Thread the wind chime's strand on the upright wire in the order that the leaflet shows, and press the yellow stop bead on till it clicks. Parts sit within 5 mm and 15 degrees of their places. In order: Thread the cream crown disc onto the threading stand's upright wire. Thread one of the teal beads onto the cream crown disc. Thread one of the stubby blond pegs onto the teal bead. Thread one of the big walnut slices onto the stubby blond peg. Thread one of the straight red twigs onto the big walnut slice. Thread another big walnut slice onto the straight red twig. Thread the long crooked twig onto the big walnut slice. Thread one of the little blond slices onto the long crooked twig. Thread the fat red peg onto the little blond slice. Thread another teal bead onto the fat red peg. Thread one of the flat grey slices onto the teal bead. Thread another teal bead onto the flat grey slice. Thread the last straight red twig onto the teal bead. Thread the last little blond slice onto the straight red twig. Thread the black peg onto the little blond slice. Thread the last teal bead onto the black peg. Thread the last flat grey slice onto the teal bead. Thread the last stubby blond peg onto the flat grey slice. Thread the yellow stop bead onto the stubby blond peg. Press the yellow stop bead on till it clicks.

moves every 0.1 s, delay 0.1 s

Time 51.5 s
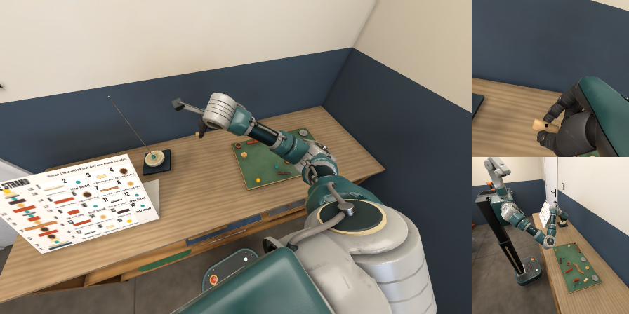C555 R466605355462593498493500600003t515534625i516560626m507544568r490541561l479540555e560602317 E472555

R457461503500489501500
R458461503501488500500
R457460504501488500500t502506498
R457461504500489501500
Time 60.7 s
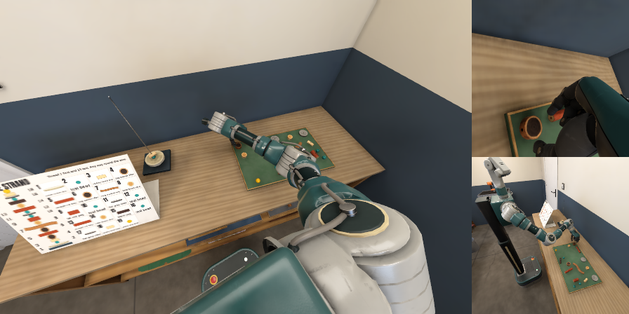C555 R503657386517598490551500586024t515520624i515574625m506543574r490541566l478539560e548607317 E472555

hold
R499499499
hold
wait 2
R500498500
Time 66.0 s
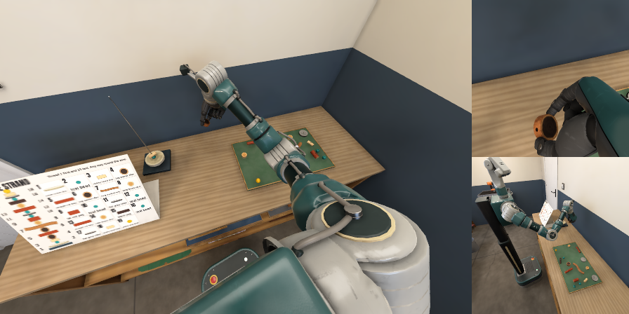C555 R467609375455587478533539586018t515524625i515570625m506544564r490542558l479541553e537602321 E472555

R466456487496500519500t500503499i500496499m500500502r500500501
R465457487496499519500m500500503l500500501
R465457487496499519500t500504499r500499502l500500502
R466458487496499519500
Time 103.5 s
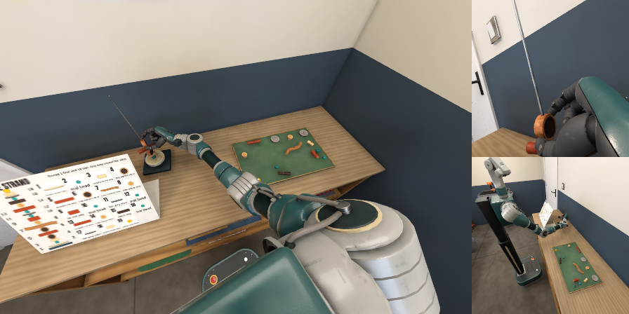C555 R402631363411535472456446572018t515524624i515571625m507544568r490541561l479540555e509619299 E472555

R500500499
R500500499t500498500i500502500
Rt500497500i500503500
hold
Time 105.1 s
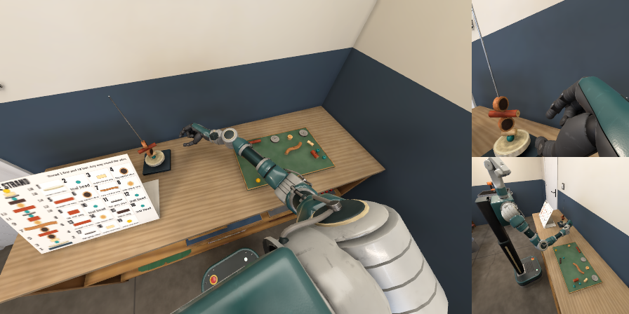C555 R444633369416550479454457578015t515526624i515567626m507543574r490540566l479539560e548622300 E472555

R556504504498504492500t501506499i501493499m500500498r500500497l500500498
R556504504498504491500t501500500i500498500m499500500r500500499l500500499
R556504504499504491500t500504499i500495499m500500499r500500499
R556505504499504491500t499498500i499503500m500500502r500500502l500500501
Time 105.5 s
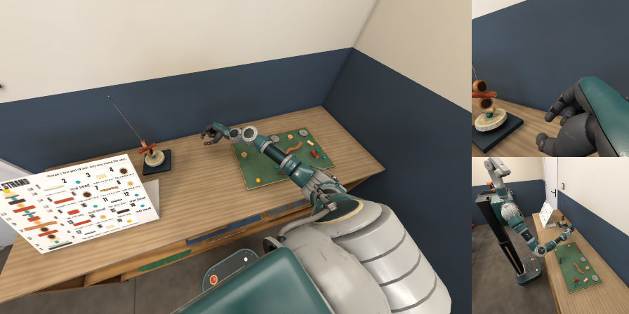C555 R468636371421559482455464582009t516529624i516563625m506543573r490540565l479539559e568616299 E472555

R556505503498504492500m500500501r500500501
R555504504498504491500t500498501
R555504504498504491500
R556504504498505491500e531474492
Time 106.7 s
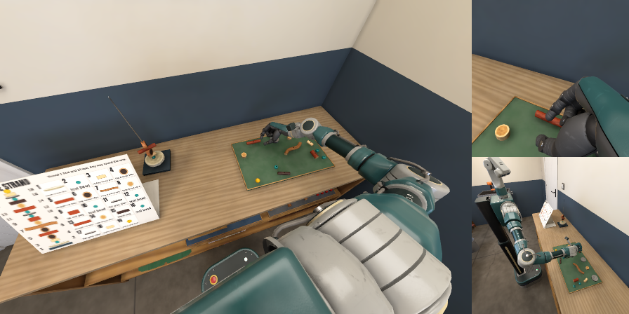C555 R537644378445583489462487592011t515528624i515565625m506543574r490540566l479539559e603589288 E472555

R555504504498504491500
R556505504498504491500e507487498
R556505504498505491500e506488499
R554507504498505491500e503492500
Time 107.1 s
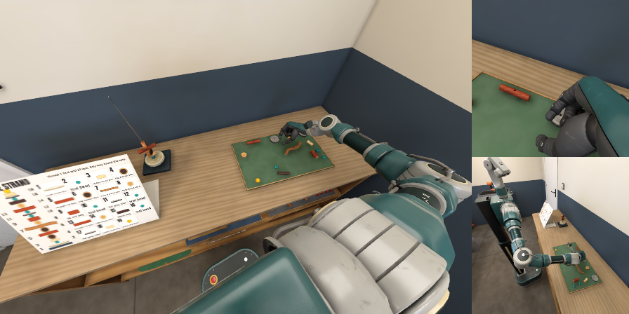C555 R560646381454589491467493594011t515528624i515565625m506543574r490540566l479539559e607583286 E472555

R547514503498504492500e498503502
R537522502499503494500e493513504
R520528500e490520504
R507527499500500498500
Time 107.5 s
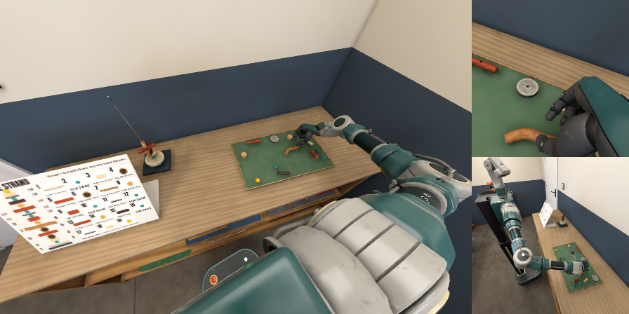C555 R578653382462592491472498596011t515528624i515565625m506543574r490540566l479539559e607582286 E472555

R499517499
hold
hold
hold
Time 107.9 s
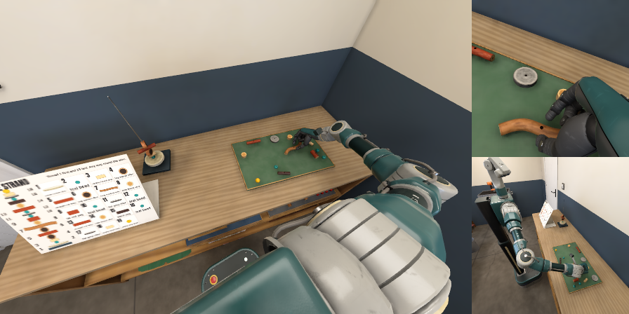C555 R579659383463593491472499596011t515528624i515565625m506543574r490540566l479539559e604587287 E472555

R500499498
R499501498
R497503499
R496505499500501500500
R497504499
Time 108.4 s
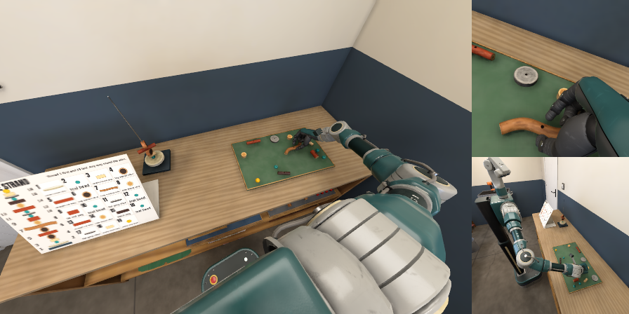C555 R579660383463593491472499596011t515528624i515565625m506543574r490540566l479539559e604588287 E472555

R498504499
R498504499
R499506499
R499505498
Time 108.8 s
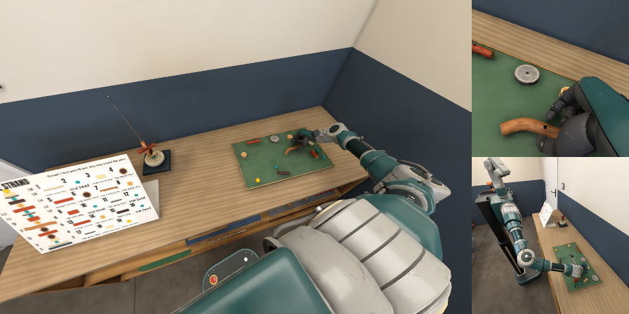C555 R578662383463593491472499596011t515528624i515565625m506543574r490540566l479539559e603590287 E472555

R499505498
R499505498
R500504499
R499499498
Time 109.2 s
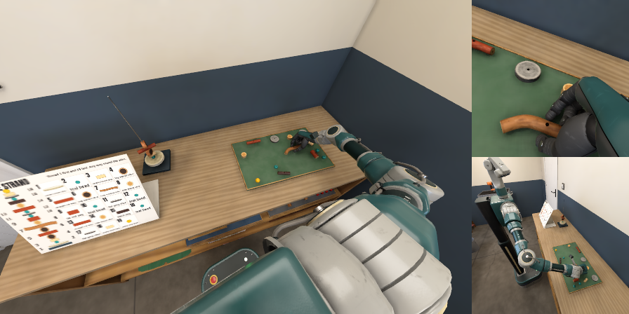C555 R578665383463593491473499596012t515528625i515565625m506543574r490540566l479539559e602592288 E472555

R499499498
Rt499500500
hold
hold
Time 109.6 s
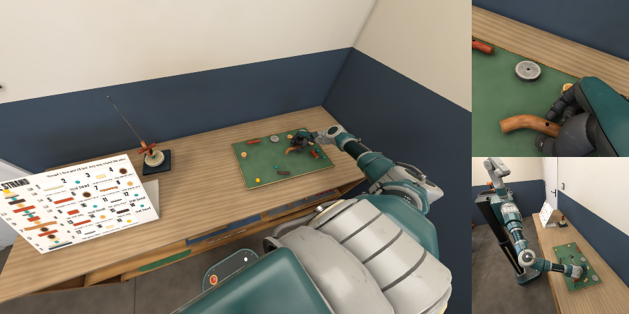C555 R578665383463593491473499596012t516528625i515565625m506543574r490540566l479539559e602591288 E472555

hold
Rt499503500i500499500
Rt499506500i500496501
hold
Rt500507499i501495500
Rt500507499i501492499
Rt500502499i501496499
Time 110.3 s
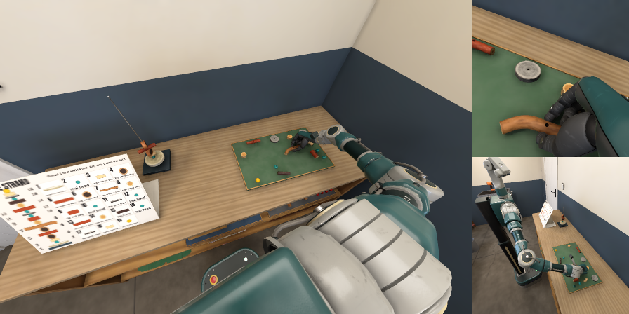C555 R578664383463593491473499596006t515531625i515562626m506543574r490540566l479539559e602591288 E472555

Rt500507498i501493498m500500499r500500499l500500499
Rt500508498i501492498m500500497r500500497l501500497
Rt500506499i501495499
Rm500500497r500500497l501500497
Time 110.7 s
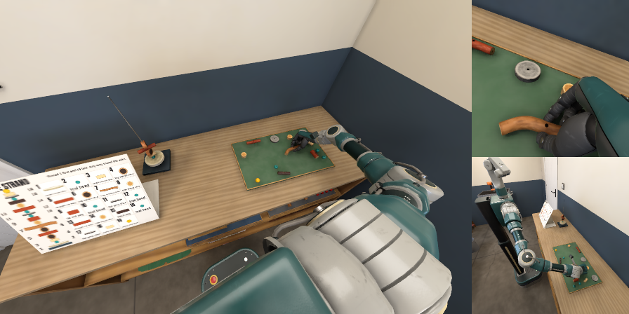C555 R578664383463593491473499596005t516531625i516560626m506544573r490540565l479539558e602591288 E472555

Rm500500497r500501498l500501498
Ri500495498m500500497r500501498
hold
R500497499t500507498i500494498r500501499
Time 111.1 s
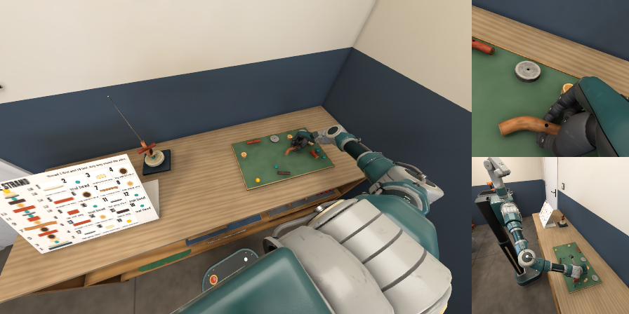C555 R578664383463593491473499596005t516532625i516560626m506544569r490541561l479540555e602591288 E472555

R499484499t500508498i501493498m500500498r500501498l500501499
R496467499t501506498i501495498
R483458497501499500500m500500499r500500499
R468459495500498500500i501495499
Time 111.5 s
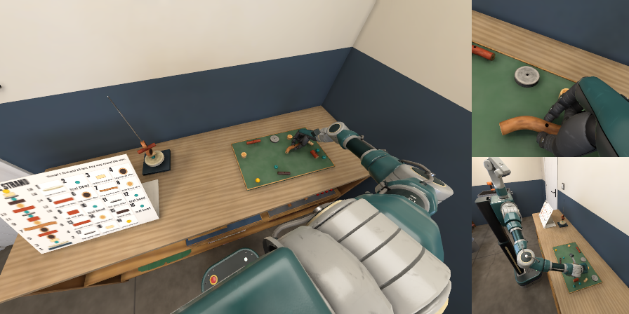C555 R577659383463593491473499596005t515532625i515560626m506544567r490542560l479541554e605587287 E472555

R456465493500497500500m500500501r500500501
R451468494500497500500e505468510
R449471493500497500500i501493498e502469513
R450470493500497500500t500506499i501492498r499500500e499473514
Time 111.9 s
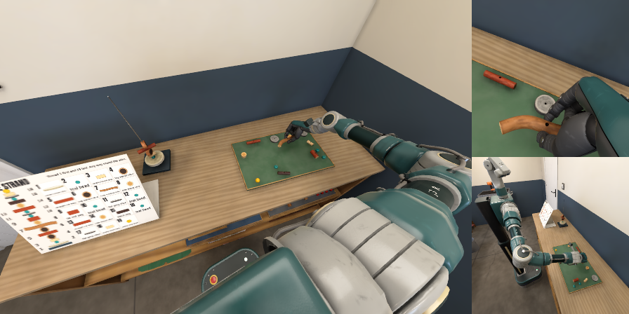C555 R562644381464593490469499595005t516532624i516561626m506544568r490542560l479541554e609573289 E472555

R450470493500497500500t500507498i501492497m500500499r499500499e497483512
R450469493500497501500t500508498i501491497m500500498r500500498l500500499
R449470493500497501500i501492498r500501498
R449471493500497500500t501508498m500501498r500501498l500500499
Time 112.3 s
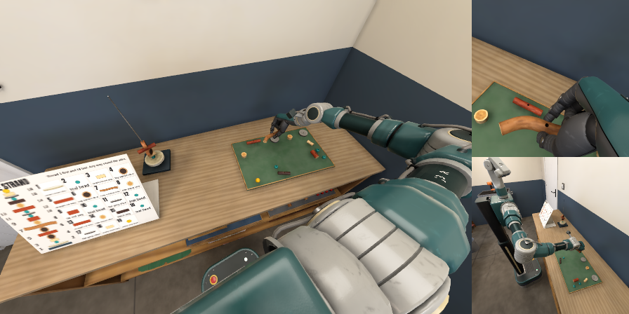C555 R542632379465593488465499594005t515532624i516560626m507544567r490542560l478541554e608564294 E472555

R449471494500497500500
R449471494500497500500
R449471493500497501500
R449470493500497501500
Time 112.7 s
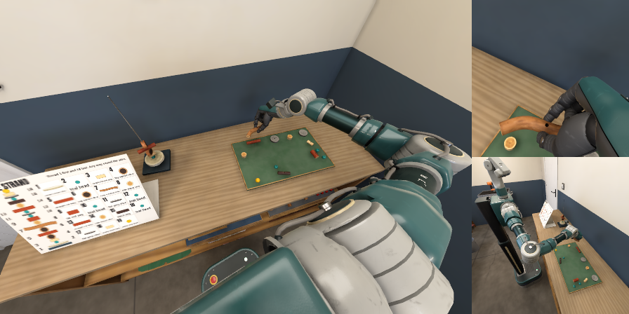C555 R521621376466593486461499592005t515532624i516560626m507545565r490542558l478541553e603575298 E472555

R449470493500497500500
R449471493500497500500t501506498i501494498
R449471493500497500500t501505499i501495498m500499501r500500501
R450471493500496500500m500499502r500499501l501500501
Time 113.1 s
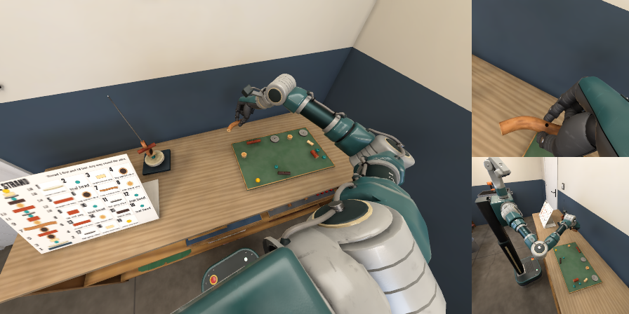C555 R501609374466593485458499591005t516532624i516560626m507545565r490542558l478541553e591585308 E472555

R450471493500496500500r500499502
R450471493500497500500
R449471493500497500500
R449471493500497500500
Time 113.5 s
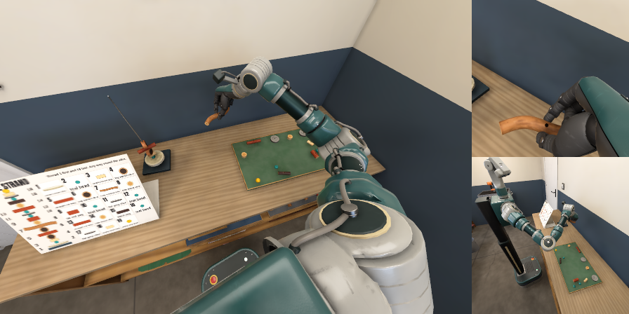C555 R481597371467593483453499588005t516532625i516560626m507544567r490541560l479541554e573589319 E472555

R450471493501497500500
R450470493501497500500
R450470493500497500500
R450471493500497500500
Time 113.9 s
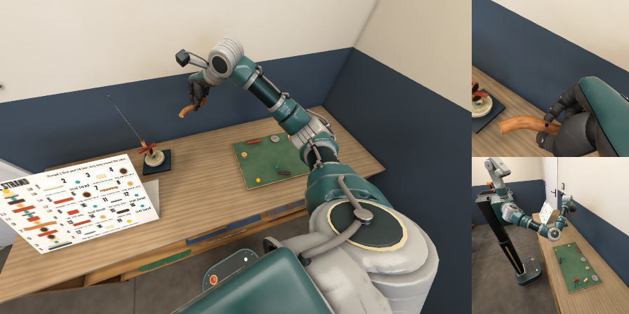C555 R461586369468593482449499586005t516532625i516560626m507544567r490541560l479541554e554586328 E472555

R450471493500497500500
R450471493501497500500
R450471493501497500500e453473506
R450471493
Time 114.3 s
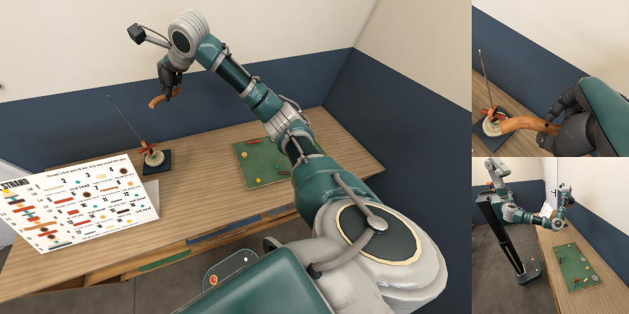C555 R441574366469593480445500584005t516532625i516560626m507544567r490541560l479541554e533578333 E472555

R449473493500497501500
R447478492500497501500t501507498m500500501l500499501
R445489492501497500500t501508498i500494498
R446500492501498500500i500493498m500500499r500500499l500500499
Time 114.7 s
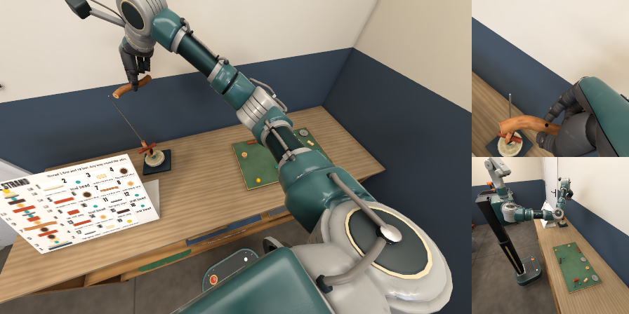C555 R420564364470593478442501581005t516532625i516560626m507544567r490541560l479541554e514567333 E472555

R456510494501498500500t501508498i501492498
R470514496m500501498r500501498
R485511497l500501499
Rt501507498i501493498m500500499
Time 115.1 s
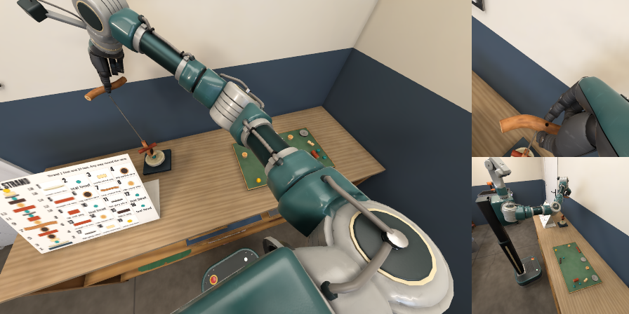C555 R402566362471593477439501579005t516532624i516560626m507544566r490542559l478540553e500562328 E472555

R500500499500500501500t500505499i500495499
Rm500499501r500500501l501499501
Rm500500502r500499502
Ri501494498l501499502
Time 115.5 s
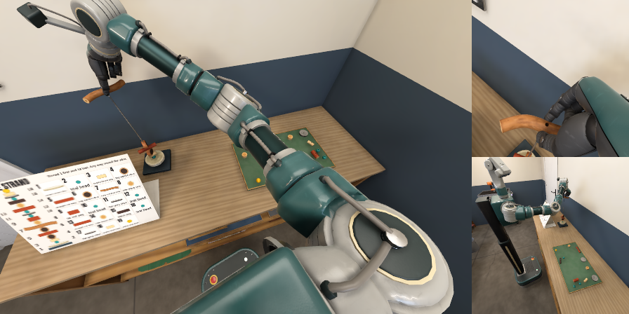C555 R401567362471593477439500579005t516532625i515561626m507544566r490542558l478541553e499563328 E472555

hold
R500501497502500500500
R500503497504500501500
R499504496505500501500
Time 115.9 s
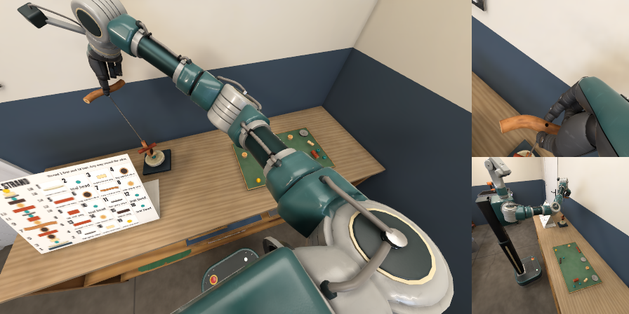C555 R401567362470593478439499579005t516532625i515560626m507544567r490541560l479540555e499563328 E472555

R500505497
R500506498
R500507499
R499506498
